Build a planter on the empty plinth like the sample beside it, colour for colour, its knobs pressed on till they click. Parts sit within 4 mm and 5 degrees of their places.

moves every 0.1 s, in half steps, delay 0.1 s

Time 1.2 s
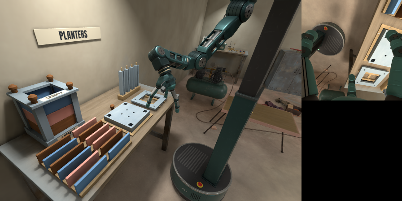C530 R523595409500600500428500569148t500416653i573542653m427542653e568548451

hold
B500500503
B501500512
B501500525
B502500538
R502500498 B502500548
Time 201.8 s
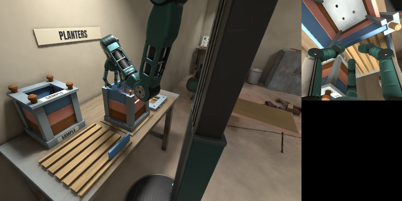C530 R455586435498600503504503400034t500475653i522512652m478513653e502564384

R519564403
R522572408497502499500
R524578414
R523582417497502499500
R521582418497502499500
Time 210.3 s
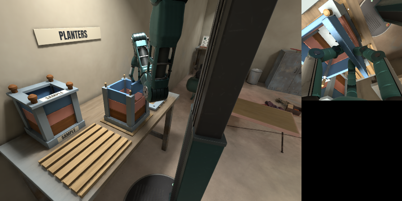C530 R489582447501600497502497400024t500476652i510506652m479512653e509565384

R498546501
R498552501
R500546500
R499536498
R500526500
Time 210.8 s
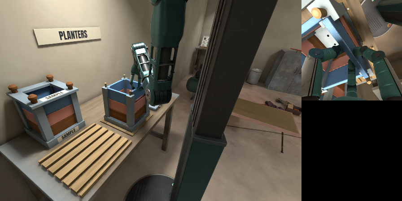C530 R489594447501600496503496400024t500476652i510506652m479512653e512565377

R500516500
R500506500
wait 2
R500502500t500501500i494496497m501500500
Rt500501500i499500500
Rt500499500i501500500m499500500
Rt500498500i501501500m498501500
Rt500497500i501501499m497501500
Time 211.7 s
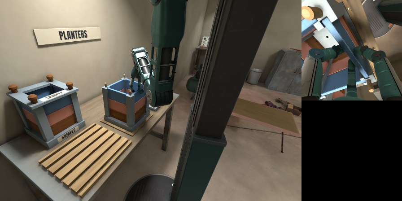C530 R489598447501600497502497400025t500476652i512507653m479512653e513565375

Rt500496500i502501499m497502500
Rt500496500m497502500
Rt500498500i502501500
Rt500501500i503502500m499500500
Rt500503500i508504501m502499500
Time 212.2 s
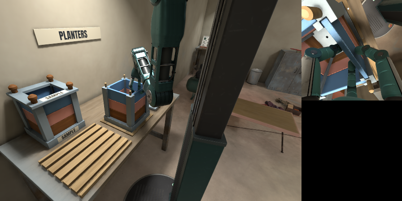C530 R489598447501600497502497400033t500471652i514508652m475515653e513565375

R498500501i508505500
R493500504
R493490504
R497472502
R498452501
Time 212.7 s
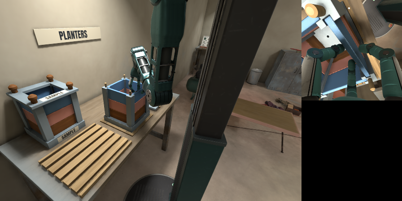C530 R488596448501600497502497400036t500474652i522513652m477514653e512565376

R500436500
R500434500500500500500
R500444500
R500464500497500499500
R500486500
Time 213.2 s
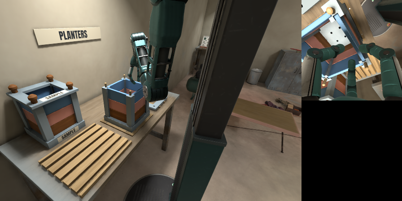C530 R487581448501600497502497400036t500474652i523513652m477513653e509565384

hold
hold
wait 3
R499500503
hold
R500500500
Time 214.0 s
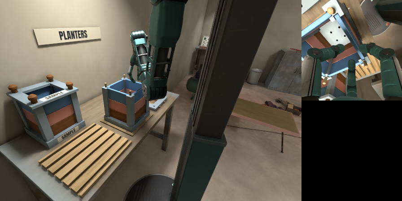C530 R487580448501600496502496400036t500474652i523513652m477513653e508564386

hold
hold
B499500495
B496500488
B493500478
B490500469
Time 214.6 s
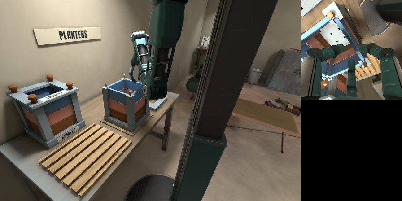C530 R490580449501600496500496400036t500474652i523513652m477513653e509564387

B488500461
B486501454
R503500500 B484501446
B482501441
B479501435
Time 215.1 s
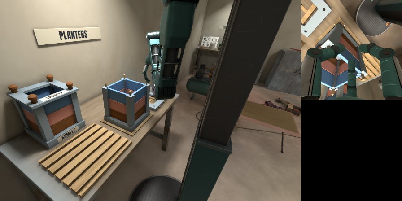C530 R511580453500600496483496402036t500474652i523513652m477513653e518564388

B478501430
B477502425
R501498498500502500500 B476502422
B475502421
B475502421
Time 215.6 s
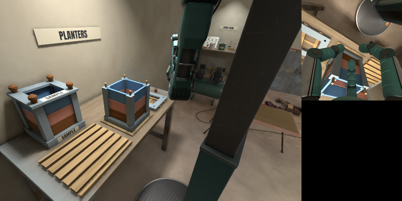C530 R547580451499600496455496411036t500474652i523513652m477513653e535564387

B475502420
B475502421
B476502422
B477502426
B478502430
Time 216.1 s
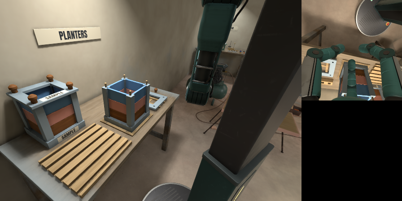C530 R583580437498600497430496428036t500474652i523513652m477513653e552564381

B479502434
B481502439
B483501446
B485501453
B487501460
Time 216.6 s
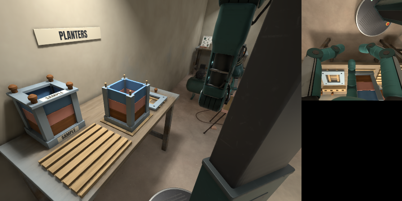C530 R607580420497600497415496447036t500474652i523513652m477513653e564564372

B490501467
B493501475
R498500502 B495501484
R496500504500498500500 B498501492
R498500502 B503501495
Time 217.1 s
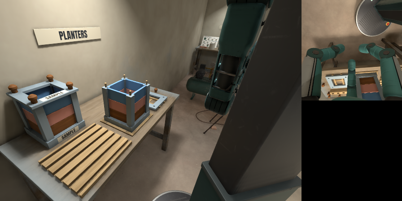C530 R615580411497600498411496455036t500474652i523513652m477513653e569564366

B512501488
B522500476
B532499464
B540499455
B548498449
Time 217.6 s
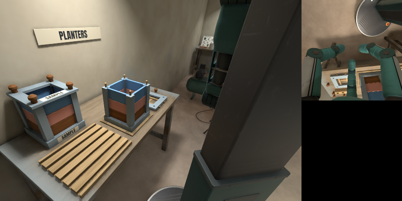C530 R618580418497600498408496461036t500474652i523513652m477513653e569564375

B555497441
R502502502 B560496436
B564496433
R503502501500502500500 B566495432
B567495431
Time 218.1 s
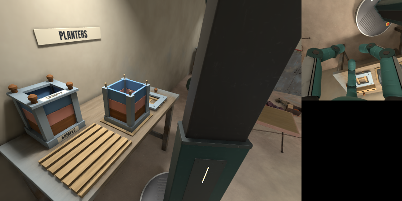C530 R630580437496600499402496482036t500474652i523513652m477513653e572564404

B568495432
B566495435
B562495438
B558496444
B552496452
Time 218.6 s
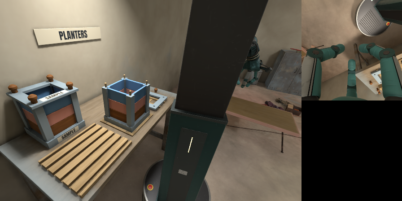C530 R649580453496600500400496508036t500474652i523513652m477513653e584564436

B544497459
R497498497 B536497467
B527498476
B518498486
R497498497500498500500 B508498495
